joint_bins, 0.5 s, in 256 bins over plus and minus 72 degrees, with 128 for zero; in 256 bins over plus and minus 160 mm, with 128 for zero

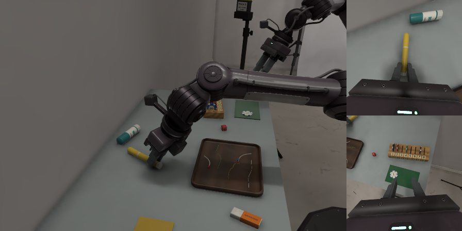R joints 149 36 -116 112 -64 23 -31, 508 -99 138, 47 17 -87, 35 -94 0, 40. L joints 108 19 -137 24 -50 49 -91, 775 341 20, 44 -18 -88, -46 -89 -5, 15. Torso joints 454. Camera 591 947 462, 19 -87 -44, -98 -22 0

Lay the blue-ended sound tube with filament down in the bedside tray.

128 128 128 128 128 128 128 93 130 132 123 132 139 137 111 29 128
